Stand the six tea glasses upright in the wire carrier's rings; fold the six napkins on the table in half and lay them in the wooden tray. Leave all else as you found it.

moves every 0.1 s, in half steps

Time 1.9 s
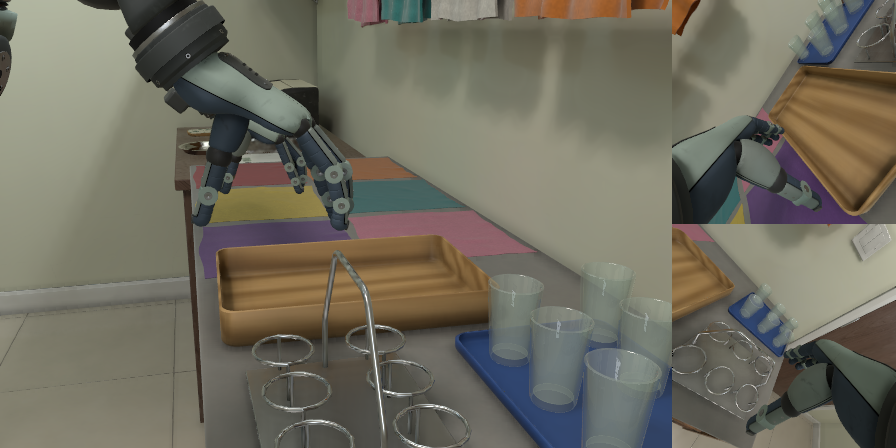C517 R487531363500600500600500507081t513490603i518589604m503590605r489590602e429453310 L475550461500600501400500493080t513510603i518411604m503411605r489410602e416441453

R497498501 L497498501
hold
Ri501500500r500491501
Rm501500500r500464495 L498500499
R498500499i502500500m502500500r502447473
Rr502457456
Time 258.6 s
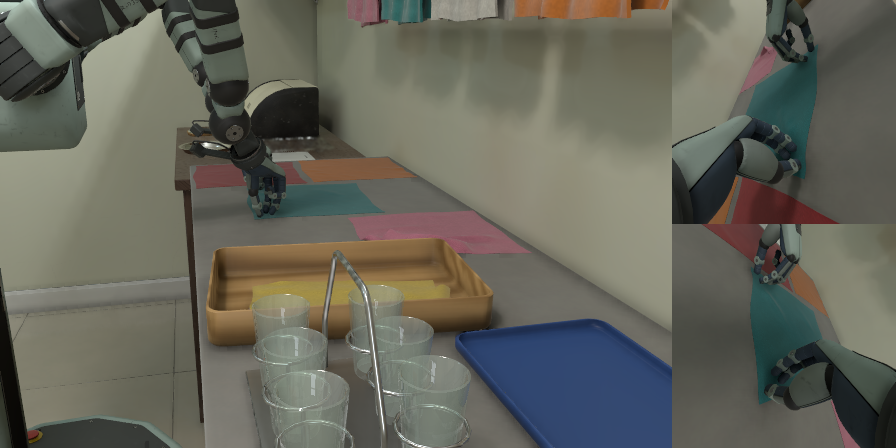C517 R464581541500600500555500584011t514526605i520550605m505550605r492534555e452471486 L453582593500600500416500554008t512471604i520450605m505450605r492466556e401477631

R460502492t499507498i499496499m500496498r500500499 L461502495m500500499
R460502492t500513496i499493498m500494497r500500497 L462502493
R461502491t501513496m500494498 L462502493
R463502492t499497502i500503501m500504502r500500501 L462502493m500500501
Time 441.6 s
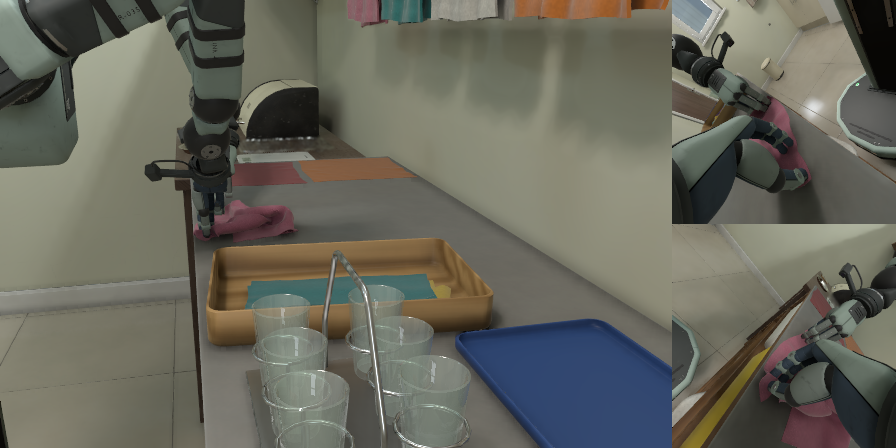C517 R444581510499600500483500599002t513532604i520546605m505546605r492534554e465476448 L442582549500600500491500600031t513484605i520440605m505441605r491466555e413473592

Lt500499500i500505500m500505500
Li500505500
Li500506500m500505500
Li500506500m500505500
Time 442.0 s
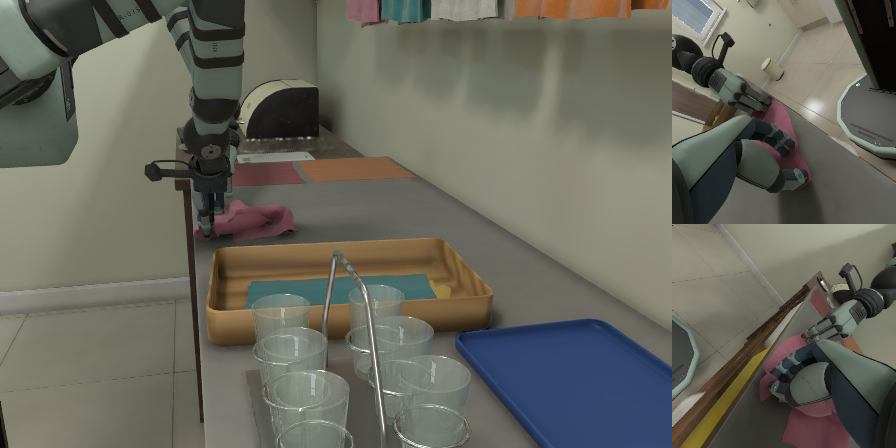C517 R444581510499600500483500599002t513532604i520546605m505546605r492534554e465476448 L442582549500600500491500600027t513485605i520444606m505447605r491466555e413473592

Li500507499m500505500
Li500502499m500505500
L498508503m500505500
Lm500505500
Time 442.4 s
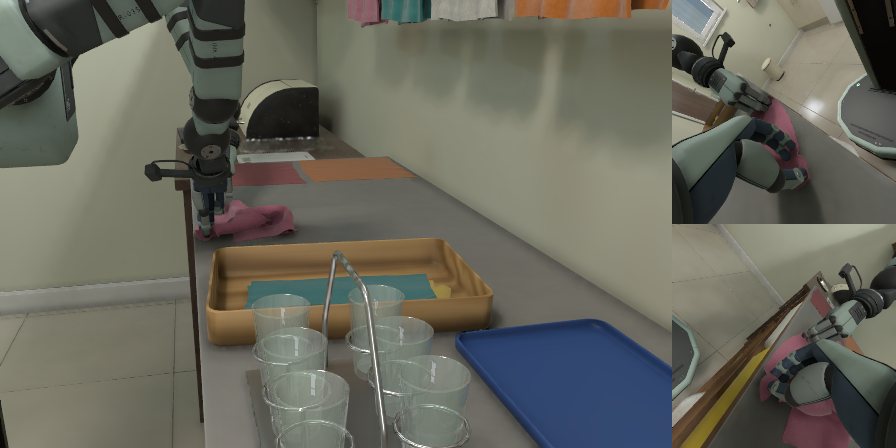C517 R444581510499600500483500599002t513532604i520546605m505546605r492534554e465476448 L442582549500600500491500600021t513483604i520446605m505453605r491466555e413473592

L497506501m500505500
L497504501m500505500
Lt500501500m500505500
L499506502m500506500
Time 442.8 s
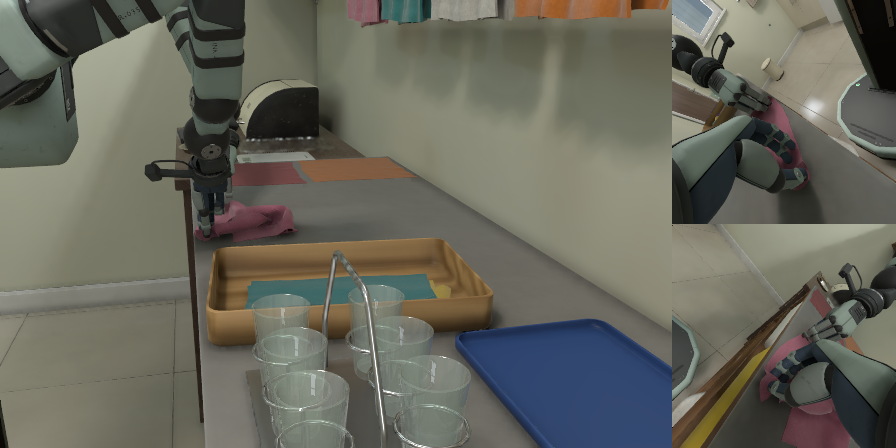C517 R444581510499600500483500599002t513532604i520546605m505546605r492534554e465476448 L442582549500600500491500600019t513484604i520446605m506457606r491466555e413473592

Lt500495500m500502499
Lt500489499i499503500m499503498r500500499
Lt501483497i499506499m499505497r500500497
Lt501482496i499507498m499506497
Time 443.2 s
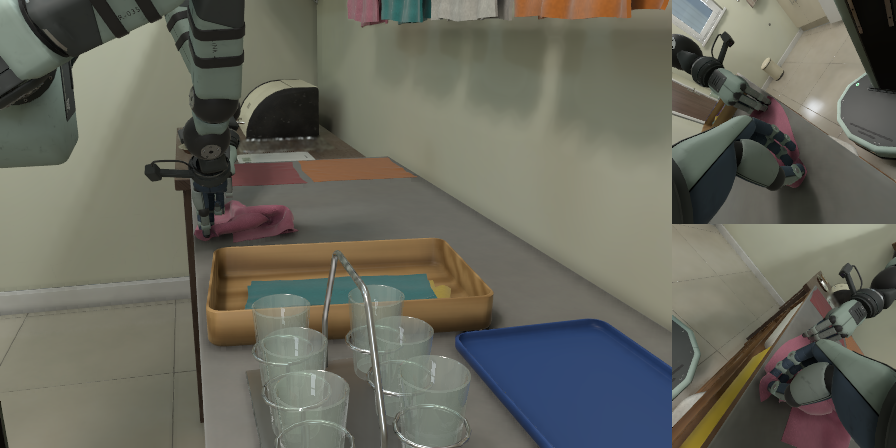C517 R444581510499600500483500599002t513531604i520546605m505546605r492534554e465476448 L442582549500600500491500600006t513474603i520449605m505462604r491466553e413473592

Li499507498m499505498
Lt500491497i499506498m500505498r500500498
L498504503t500493498m500505498r500500498
Lt500493498i499505499m500506498r500500498
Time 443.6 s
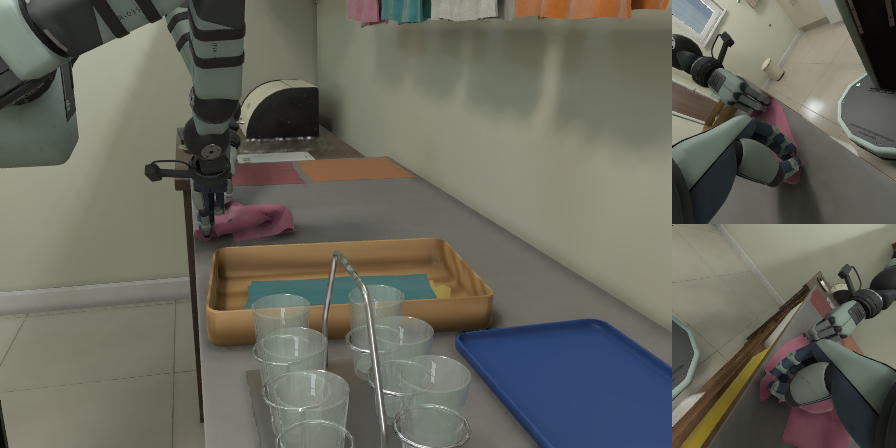C517 R444581510499600500483500599002t513532604i520546605m505546605r492534554e465476448 L442582549500600500491500600000t515470603i519454603m506462604r491466551e413473592

L496506502t499492498i500504500r500500498
Lm498507497r500499498
L498506503502500501500t499491497i500503499r500499498
Lt499490497i499503499r500499498
hold
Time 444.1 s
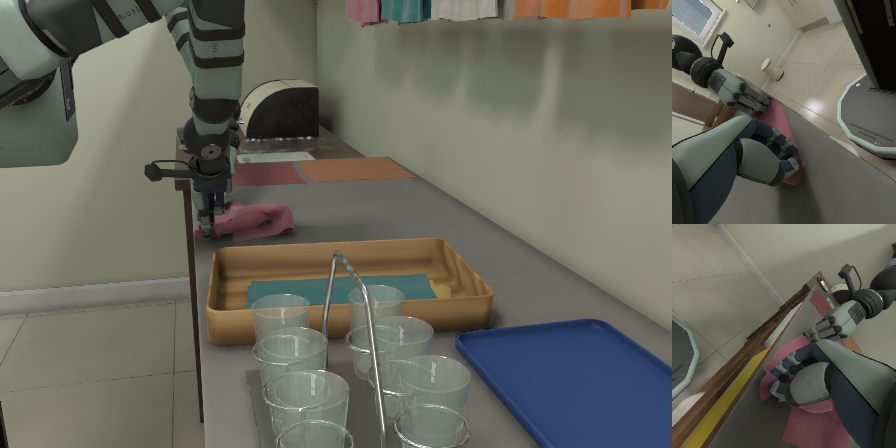C517 R444581510499600500483500599002t513532604i520546605m505546605r492534554e465476448 L442582549500600500492500600000t515470603i519456604m505463604r491465549e413473592

Lr500499499
Li500503499r500499499
hold
L498506503
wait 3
Rt500504500i500498500m500498500
Rt501508498i499496499m500495499r500500499
Rt501513495i499494497m500493497r500500498
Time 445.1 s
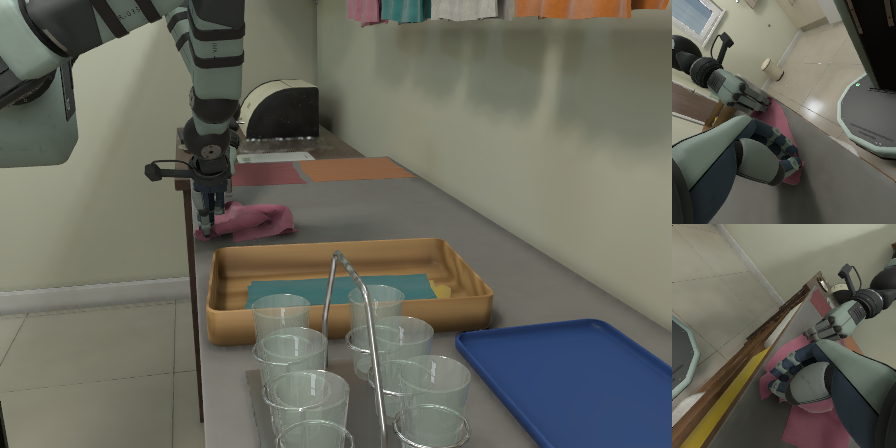C517 R444581510499600500483500599000t513533604i520546605m505546605r492534554e465476448 L442582549500600500492500600000t515470603i519456604m505463604r491464547e413473592

Rt501512495i499493497
Rr500500498
Rr500500498
Ri498494498r500500498
Rr500500498
Rr500500498
Rr500500498
Rr500501498
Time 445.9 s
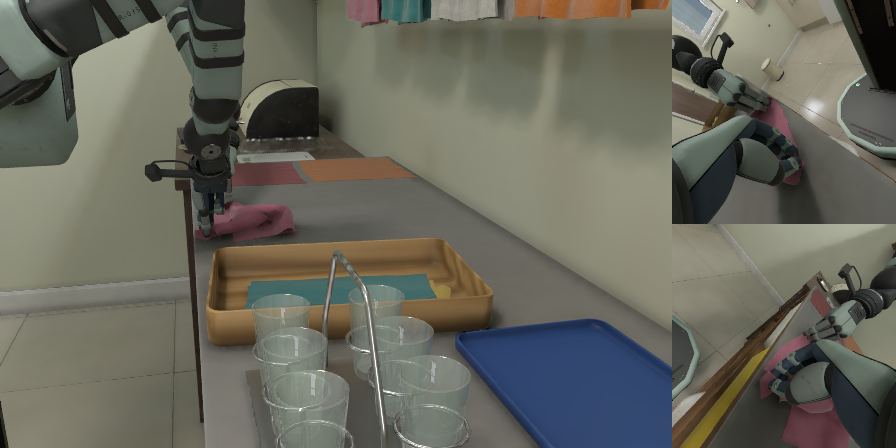C517 R444581510499600500483500599000t513534604i520545605m506545605r492534549e465476448 L442582549500600500492500600000t515470603i519456604m505463604r491464547e413473592

hold
Rr500501499
R498496499r500501499 L498502503
R498490499 L498494503
R500478500 L498482503
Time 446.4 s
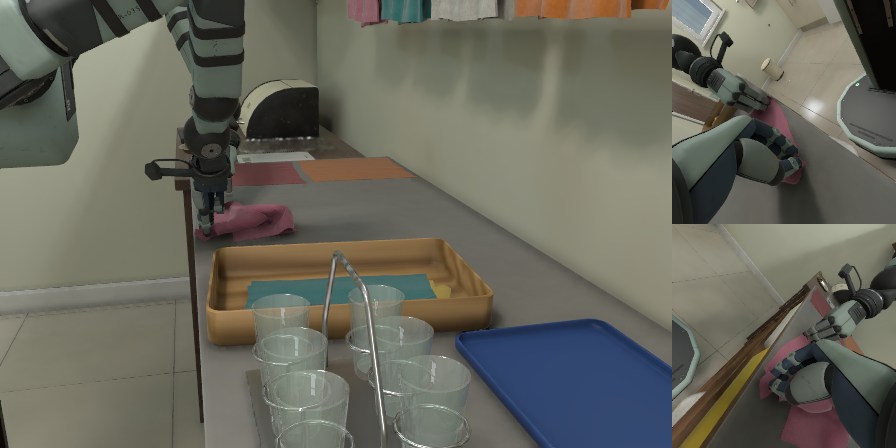C517 R444581510499600500483500599000t513534604i520545605m506545605r492536547e464475448 L442582549500600500491500600000t515469603i519457604m505462605r491464547e413473592

R500468500 L499470502t499490497i499503499
R503458499 L502458501
R509450501501500498500 L506450501502498501500
R515446502 L511446502502496501500
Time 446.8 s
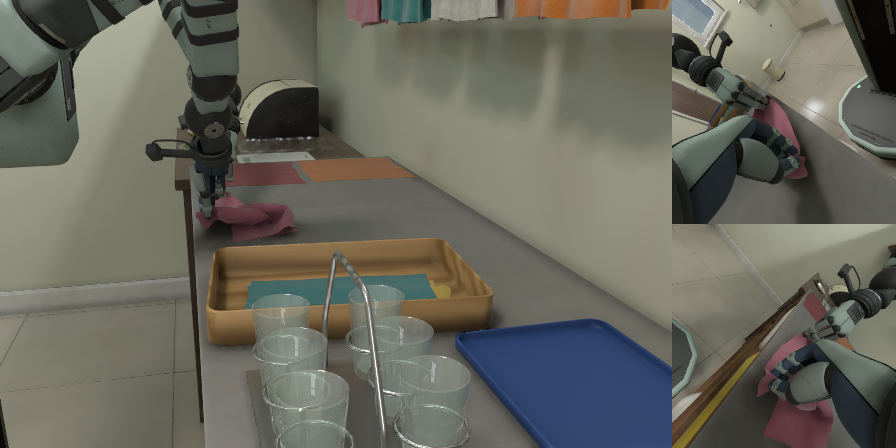C517 R445572510500600500483500599000t513534604i520545605m506545605r492536547e460468445 L443573550500600500491500600000t515468603i519456604m505463605r491464547e408467591

R520446503 L513446501500496500500t499491497
R523448505 L517448503500496500500
R525448506 L518448504500496500500
R526448504 L518448504500496500500
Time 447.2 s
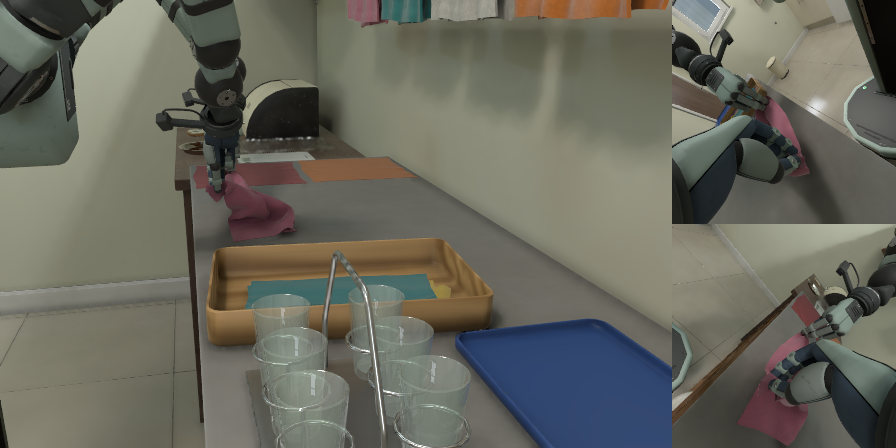C517 R450561511500600500483500599000t513534604i520545605m506545605r492536547e455460440 L446562550500600500487500599000t515468603i519456604m505463605r491464547e403460590

R524448503 L517450503500494500500
R524448503 L517450503
R523448505 L517448503500496500500
R521448504 L517448503500496500500
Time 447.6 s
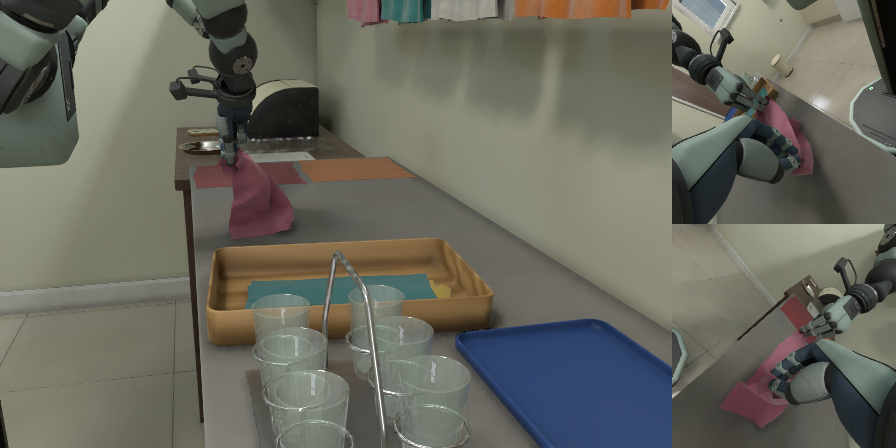C517 R456550512500600500483500599000t513534604i520545605m506545605r492536547e449455436 L451551552500600500484500599000t515468603i519456604m505463605r491464547e398456589

R521448504 L515448502500496500500
R520446503 L513446501
R518446504 L513446501500498500500
R517446503 L513446501
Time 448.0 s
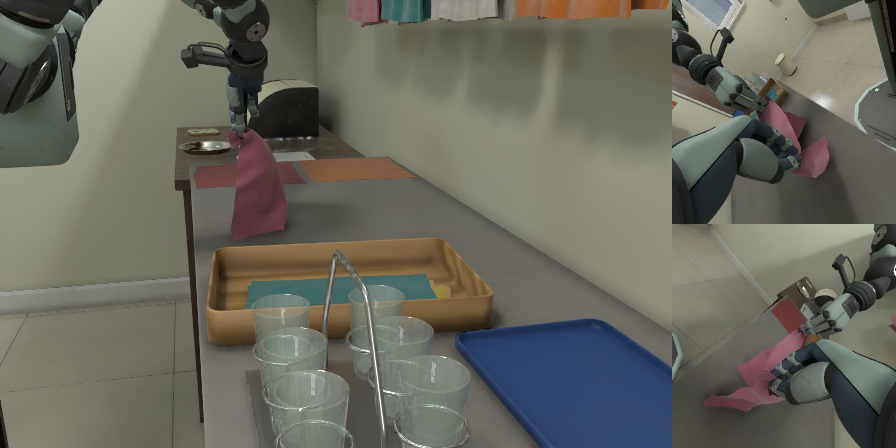C517 R460538514500600500483500598000t513534604i520545605m506545605r492536547e445451434 L454540552500600500482500598000t515468603i519456604m505463605r491464547e393453588

R518446501 L512446500502498501500
R518446501 L513446501
R517446503 L513446501500498500500
R517450503 L511450502
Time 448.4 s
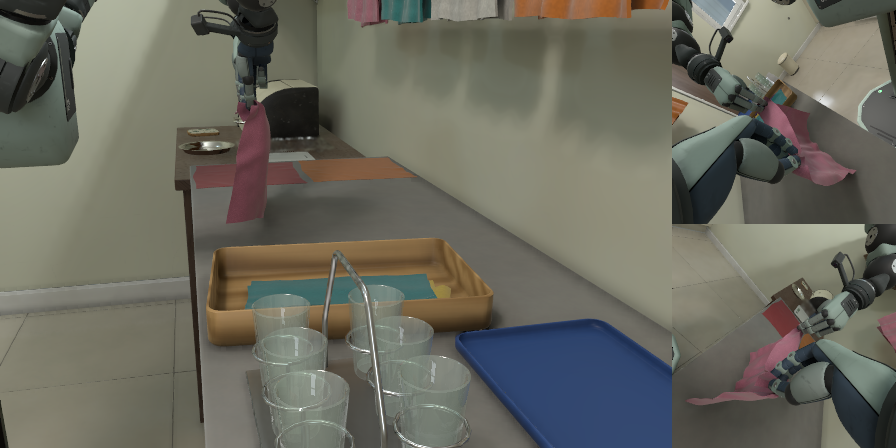C517 R464528514500600500483500599000t513534604i520545605m506545605r492536547e441449432 L457530553499600501481499598000t515468603i519456604m505463605r491464547e390450586

R512458503 L509458501500498500500
R511466502 L506466501
R507474500 L504474500
R503484499 L503484499
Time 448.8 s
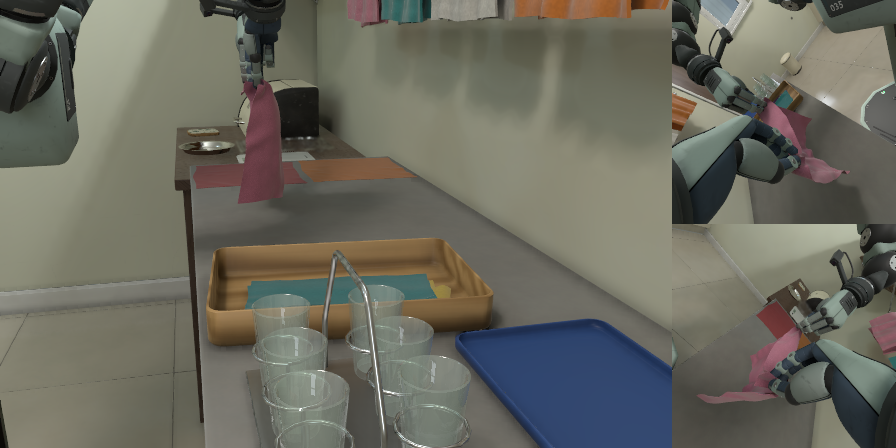C517 R467519515500600500483500598000t513534604i520545605m506545605r492536547e440448432 L459521553499600500479499598000t515468603i519456604m505463605r491464547e389450586

hold
hold
R498500499
hold
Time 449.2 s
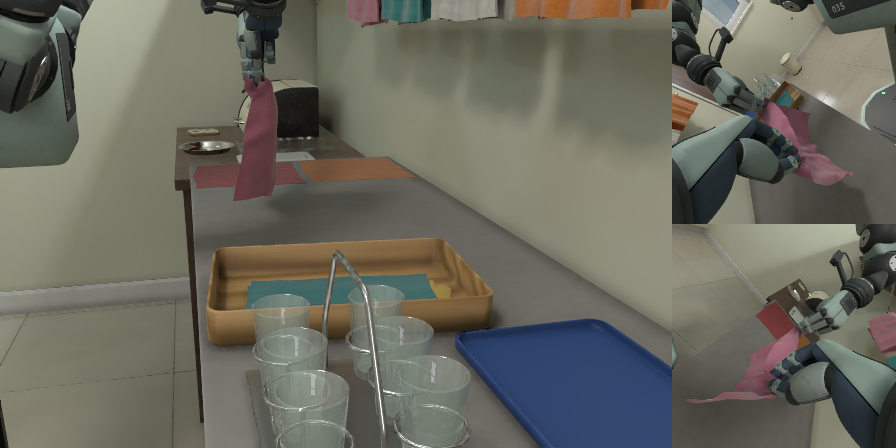C517 R467519515500600500483500598000t513534604i520545605m506545605r492536547e440447432 L460520553499600500479500598000t515468603i519456604m505463605r491464547e389450586

hold
hold
R497500498
hold
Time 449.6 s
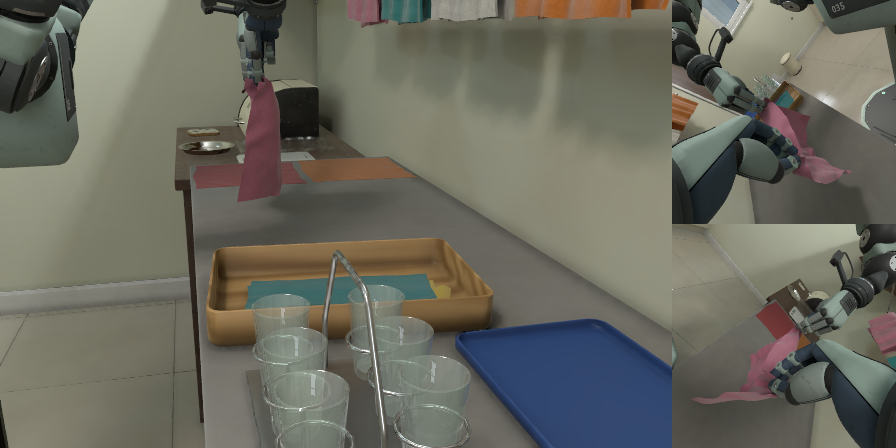C517 R467519515500600500483500598000t513534604i520545605m506545605r492536547e440448432 L460520553499600500479500598000t515468603i519456604m505463605r491464547e389450586

hold
hold
hold
hold
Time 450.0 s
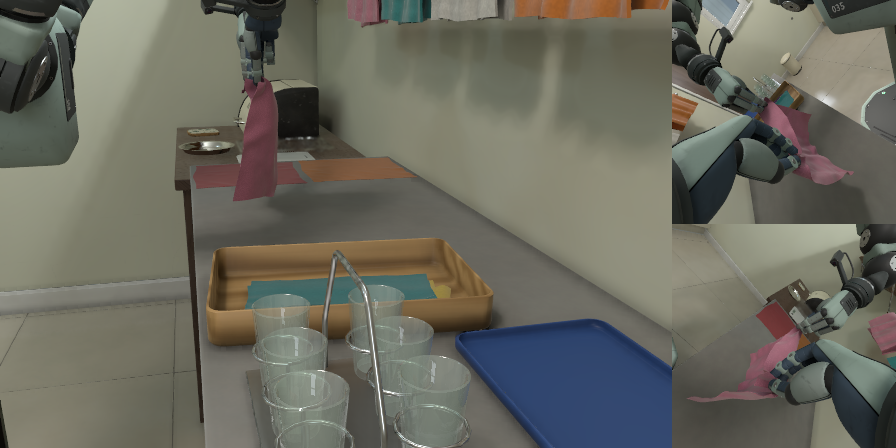C517 R467519515500600500483500598000t513534604i520545605m506545605r492536547e440447432 L460520553499600500479500598000t515468603i519456604m505463605r491464547e389450586

hold
hold
hold
hold
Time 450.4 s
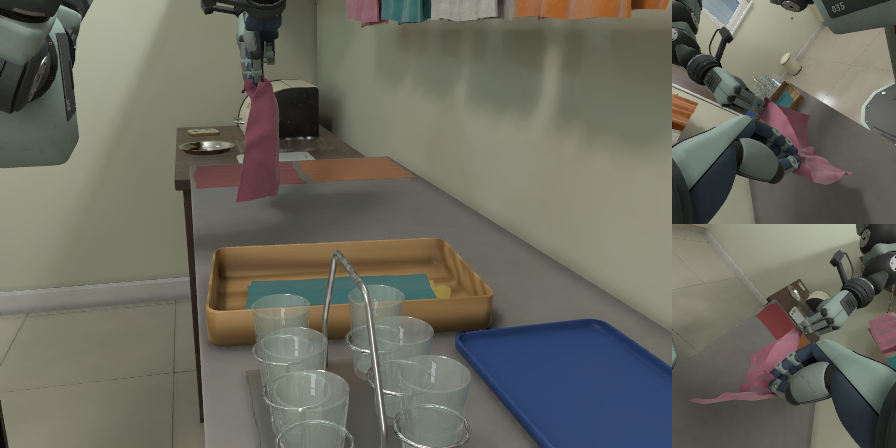C517 R467519515500600500483500598000t513534604i520545605m506545605r492536547e440447432 L460520553499600500479500598000t515468603i519456604m505463605r491464547e389450586

hold
L498498499
R505498499500502500500 L505498499500498500500
R516498500500504500500 L515498502500496500500
